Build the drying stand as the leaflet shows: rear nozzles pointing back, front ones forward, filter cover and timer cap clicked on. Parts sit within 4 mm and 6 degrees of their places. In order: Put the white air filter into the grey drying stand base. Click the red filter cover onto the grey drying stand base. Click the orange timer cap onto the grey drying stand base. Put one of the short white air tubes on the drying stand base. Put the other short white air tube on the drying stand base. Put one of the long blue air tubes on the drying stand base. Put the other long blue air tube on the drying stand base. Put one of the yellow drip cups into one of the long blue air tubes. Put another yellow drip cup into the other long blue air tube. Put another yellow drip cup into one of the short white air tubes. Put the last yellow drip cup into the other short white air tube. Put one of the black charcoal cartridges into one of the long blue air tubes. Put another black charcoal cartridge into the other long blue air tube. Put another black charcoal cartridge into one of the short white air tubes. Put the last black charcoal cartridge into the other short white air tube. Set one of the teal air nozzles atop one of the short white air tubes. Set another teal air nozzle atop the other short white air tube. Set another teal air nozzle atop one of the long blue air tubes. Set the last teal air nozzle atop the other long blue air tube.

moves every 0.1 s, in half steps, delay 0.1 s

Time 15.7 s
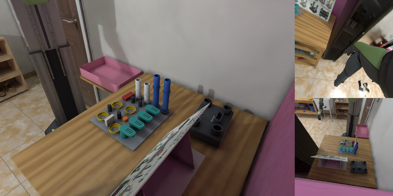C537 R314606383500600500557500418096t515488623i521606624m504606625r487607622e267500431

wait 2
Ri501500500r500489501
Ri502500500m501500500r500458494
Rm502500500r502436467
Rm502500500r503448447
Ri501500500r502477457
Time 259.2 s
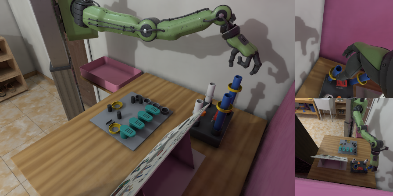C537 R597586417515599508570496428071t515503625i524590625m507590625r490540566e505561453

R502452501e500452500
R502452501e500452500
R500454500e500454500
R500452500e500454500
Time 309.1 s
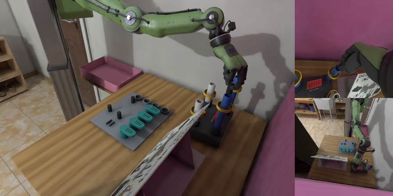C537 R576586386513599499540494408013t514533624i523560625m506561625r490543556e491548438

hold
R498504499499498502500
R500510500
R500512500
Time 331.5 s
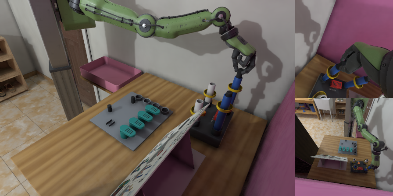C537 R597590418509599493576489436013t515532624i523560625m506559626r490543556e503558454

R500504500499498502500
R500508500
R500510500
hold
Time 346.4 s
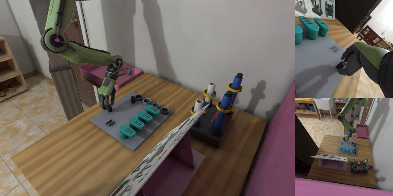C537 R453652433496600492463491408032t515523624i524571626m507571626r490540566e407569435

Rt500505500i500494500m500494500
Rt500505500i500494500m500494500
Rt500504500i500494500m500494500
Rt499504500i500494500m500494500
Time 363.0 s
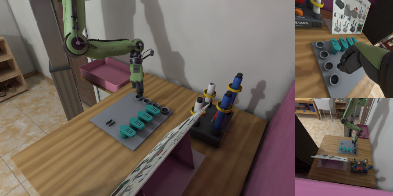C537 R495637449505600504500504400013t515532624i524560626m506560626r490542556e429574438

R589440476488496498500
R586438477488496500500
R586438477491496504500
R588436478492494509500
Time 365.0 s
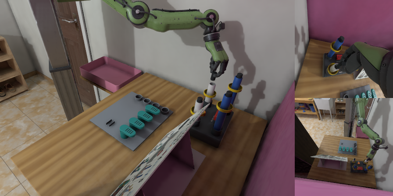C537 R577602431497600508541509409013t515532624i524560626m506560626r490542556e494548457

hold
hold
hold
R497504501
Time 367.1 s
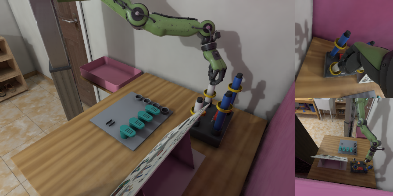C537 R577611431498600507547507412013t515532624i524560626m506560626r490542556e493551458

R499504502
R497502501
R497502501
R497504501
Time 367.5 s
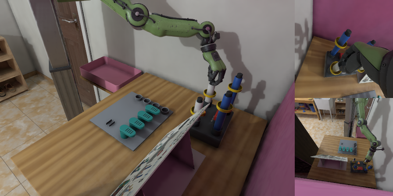C537 R577612431498600507547507412013t515532624i524560626m506560626r490542556e493551458

hold
R499502502
Rt502518494r500501500
hold
R500502500
Rt502514496i499493498m499493498
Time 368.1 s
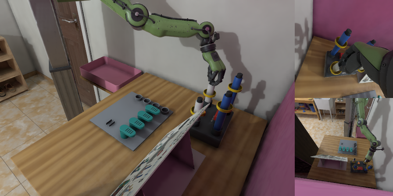C537 R577612431499600507547507412013t515532624i524560626m506560626r490543556e492551458

Rt501505499i500498499m500498499
Rt500499500i500501500m500501500
Rt500498500i500502500m500502500
Rt500497500i499503500m500503500
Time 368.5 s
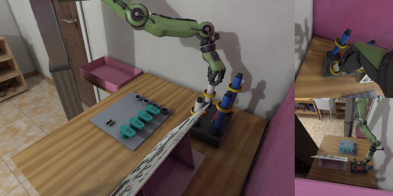C537 R577612431499600507547507412014t515531625i524560626m506561626r490543556e492551458

Rt500496500i500505500m500505500
Rt500492500i500511500m500510500r500498504
Rt500495500i500512500m500511500r500497506
Ri499510500r500498508
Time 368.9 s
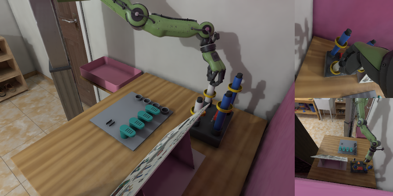C537 R577612431498600507547507412025t515526625i524565625m506566625r490543556e492551458

Ri500502500m500506500
R500498500i500497500r500500504
R500484500500502500500m500498500
R500466500500506500500m500496500
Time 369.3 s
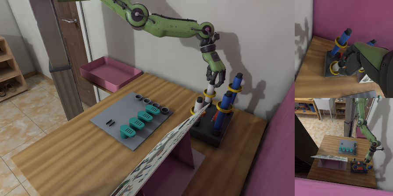C537 R577613431498600507547507412036t515523625i524573626m506575625r490541564e492551459

R501444494499510497500m500496500r500500501
R503428483497512494500t500495500i500504500m500502500
R507430463492506486500t500491500i500508500m500508500
R512444442486498481500
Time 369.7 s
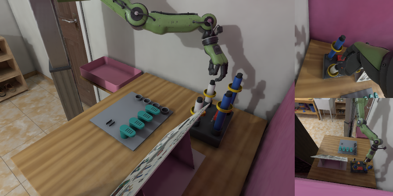C537 R577602430501600506542505409034t515522625i524571626m506572625r490540566e492550456

R514460430480492478500
R513470427479486477500m500501500
R511478431479482477500
R509480434478480478500
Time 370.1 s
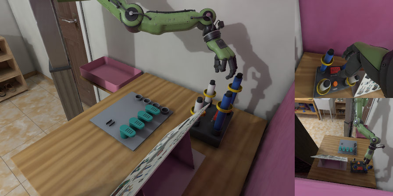C537 R581593416515599494545488412050t515514625i524579626m506579625r490540566e487550447

R507484442478478478500
R504484447479476481500
R501486453479474484500
R501488457478472486500
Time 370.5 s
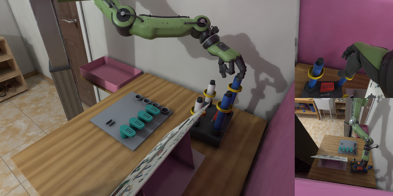C537 R583589403532593483555467423050t515514625i524579626m506579625r490540566e480550438

R499490465480470487500
R495492472481470489500
R491494479482470492500
R489496482483468493500
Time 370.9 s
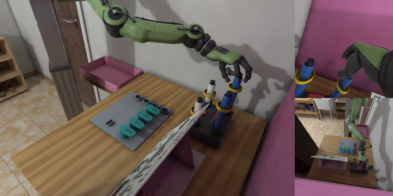C537 R584587395544587478565452442050t515514625i524579626m506579625r490540566e473548430

R486498488485466494500
R483502493486466497500
R480506498487464499500
R476510502488464500500
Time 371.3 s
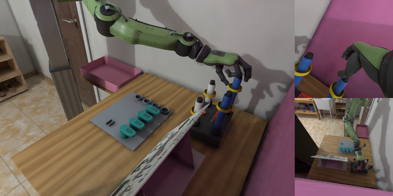C537 R581586393553583479575444465050t515514625i524579626m506579625r490540566e467544423

R469512506490464501500
R466516508491464504500
R462516511490464506500
R458520513492464507500
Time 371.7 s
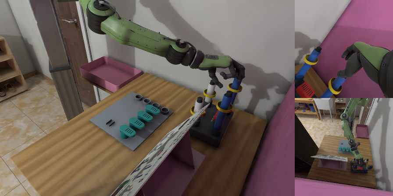C537 R576589394556582487581442489050t515514625i524579626m506579625r490540566e462540418

R451522514495464509500
R446524515497464510500
R441524515498464512500
R434526516497464514500
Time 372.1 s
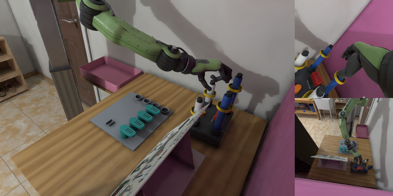C537 R566594397554584497584447514050t515514625i524579626m506579625r490540566e458536414

R430526514498466515500
R424528513502466517500
R418528511503468520500
R412528510503468520500
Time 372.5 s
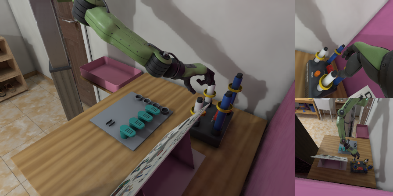C537 R552600400544589509583456535050t515514625i524579626m506579625r490540566e455532411

R407528507503470523500
R401528502503472523500
R397526500505474524500
R395526496505476524500
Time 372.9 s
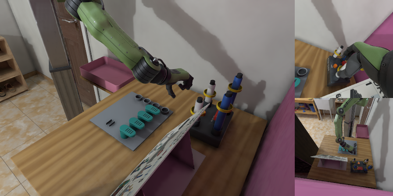C537 R532606401527595518579467552050t515514625i524579626m506579625r490540566e452528409

R394526493503480523500
R394526489503484523500
R396528485502490522500
R398530482501494519500
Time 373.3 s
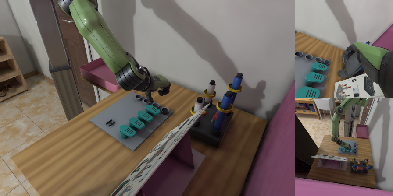C537 R510612400509597524575478562050t515514625i524579626m506579625r490540566e449526407

R397536479497498517500
R399540476494502515500
R404546476490508513500
R409552474488512509500
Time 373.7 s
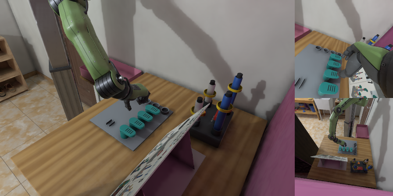C537 R489619395497597522576488564050t515514625i524579626m506579625r490540566e442527406

R411558475484516507500
R413564474483518506500
R418568479478520506500
R423568482476520505500
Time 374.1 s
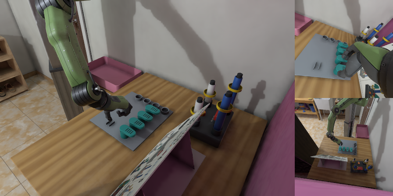C537 R470631389493599513583498556050t515514625i524579626m506579625r490540566e431530406

R433562488478520506500
R447552493481516505500
R461536496486512504500
R474524497492508502500
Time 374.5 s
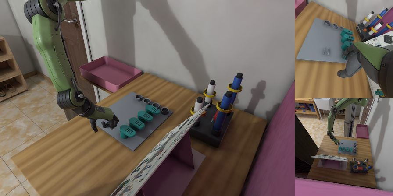C537 R456644386490600500589509544050t515514625i524579626m506579625r490540566e421535408

R487512499495504502500
hold
hold
hold
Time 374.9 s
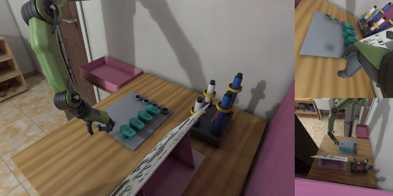C537 R452647385489599496591512540050t515514625i524579626m506579625r490540566e418536408

hold
hold
R500498500
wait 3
R500494500
R500482500e500482500
R499464502e500466500
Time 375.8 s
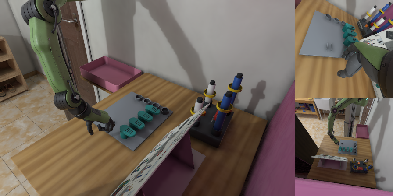C537 R452647385489599496591512540050t515514625i524579626m506579625r490540566e418536408

R499454502e500454500
R499454502e500454500
R501466503e500466500
R501484503
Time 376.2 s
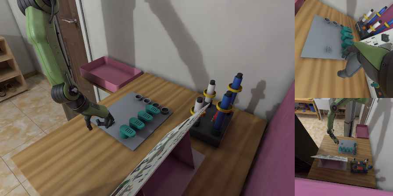C537 R452639385489599496591512540050t515514625i524579626m506579625r490540566e418527408

R500496500
hold
hold
hold
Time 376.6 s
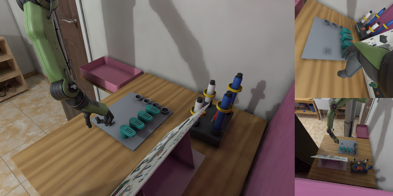C537 R452637385489599496591512540050t515514625i524579626m506579625r490540566e418525408

hold
B499500507
B498500519
R502500501 B497500535
B496500548
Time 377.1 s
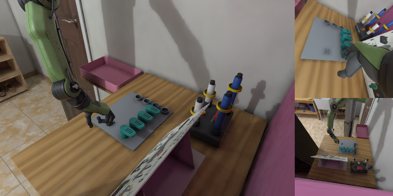C537 R454637386489599496590512542050t515514625i524579626m506579625r490540566e420525409

R502498504 B494500559
R502498504 B493500568
B493500575
B493499579
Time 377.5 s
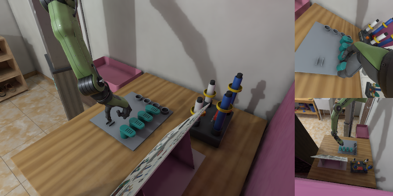C537 R470637395489599494583512554050t515514625i524579626m506579625r490540566e435525413

R501498501 B493499579
B493499578
B493499573
B493500566
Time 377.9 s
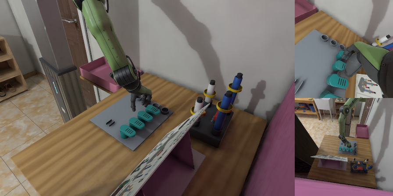C537 R496636416491599492567512573050t515514625i524579626m506579625r490540566e456525424

R497500499 B494500556
B496500545
B497500532
R499500498 B499500517
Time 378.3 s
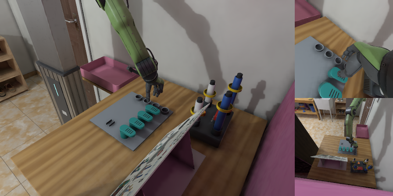C537 R510637434493599490554512583050t515514625i524579626m506579625r490540566e469525434

hold
R496500497
hold
hold
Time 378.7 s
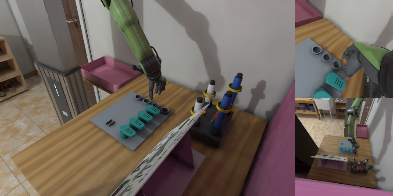C537 R512637437493599490552512585050t515514625i524579626m506579625r490540566e471525437

hold
hold
R498498496
R495498494500498500500
R492496488
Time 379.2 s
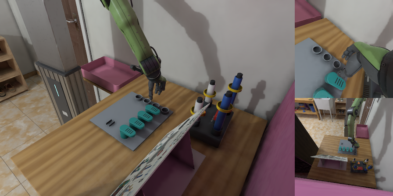C537 R511637437493599490552512585050t515514625i524579626m506579625r490540566e471525436

R490494485501496502500
R489494483
R488494484500496500500
R488496484500496500500
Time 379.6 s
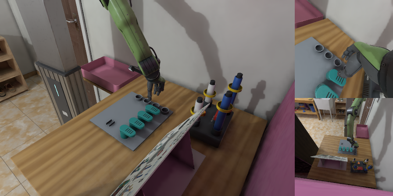C537 R510636434493599490550512586050t515514625i524579626m506579625r490540566e470525436

R488496484502496499500
R488498486
R491500487501498497500
R490502489501498497500
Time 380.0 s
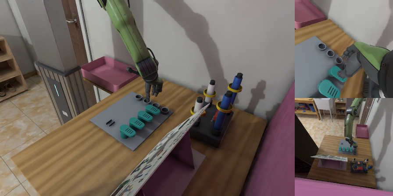C537 R507635431493599491548511587050t515514625i524579626m506579625r490540566e468526435

R491502491
R492504493501500497500
R495506494
R495508494501500497500
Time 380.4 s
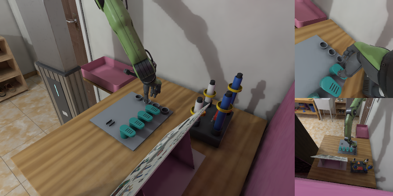C537 R506636428495600492547510588050t515514625i524579626m506579625r490540566e467527435

R496508495499502498500
R496508497499502498500
R497508499499502498500
hold
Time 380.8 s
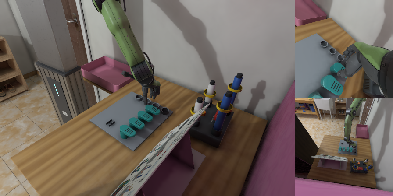C537 R505637427497600491549509587050t515514625i524579626m506579625r490540566e465529436

R500504500
R500502500
R500502500500500500500
hold
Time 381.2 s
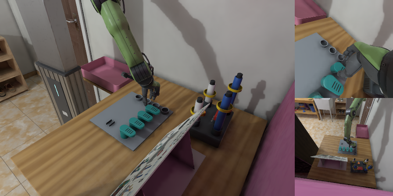C537 R505638427498600491549509587050t515514625i524579626m506579625r490540566e464530436

hold
R500500500500500500500
R500510500e500512500
R500526500e500528500
R500542500e498542501
R499546498e500546500
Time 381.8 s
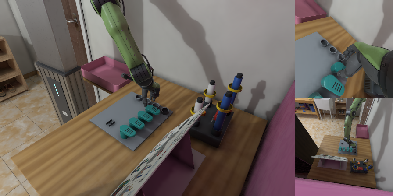C537 R505640427498600491549509587050t515514625i524579626m506579625r490540566e464533436

R499540498e500542500
R500524500e500526500
hold
hold
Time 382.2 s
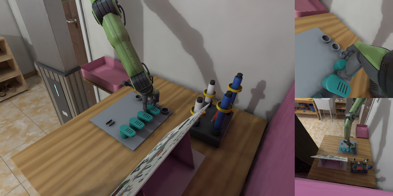C537 R505649427498600491549509587050t515514625i524579626m506579625r490540566e464541436

hold
hold
hold
R500502500
hold
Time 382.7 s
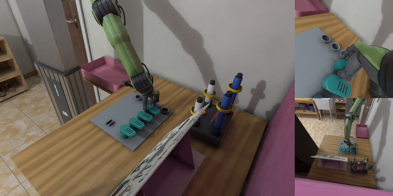C537 R505649427498600491549509587050t515514625i524579626m506579625r490540566e464541436

R502502499500502500500
hold
hold
R500500500500500500500
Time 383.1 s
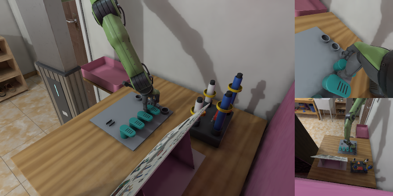C537 R505649427498600491550509586050t515514625i524579626m506579625r490540566e464541436

Rt500506500i500495500m500495500
hold
Ri500495500m500495500
Rt500505500i500494500m500495500
Rt500504500i500494500m500495500
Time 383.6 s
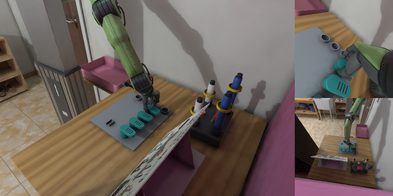C537 R505649427498600491550509586039t515520625i524574626m506574625r490540566e464541436

Rt500500499i500494500m500495500
Rt500508498i500497499m500498499r500500499
Rt501517496i499495498m500495498r500500497
Rt502524495i499493498m500493497
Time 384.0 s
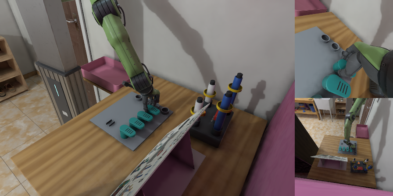C537 R505649427498600491550509586036t515520624i524570626m506571625r490540566e464541436

Rt502521495i499491498m500491497r500500497
R500500500i499489498m500490497r500500497
hold
Rr500500497
